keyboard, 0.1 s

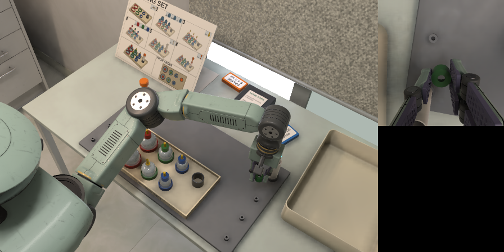R 217 952 595, 0 100 0, -90 0 43, 23. Base. Camera 1044, 0 77 64, 100 0 0

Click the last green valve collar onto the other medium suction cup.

> a21 r9 w3 x10
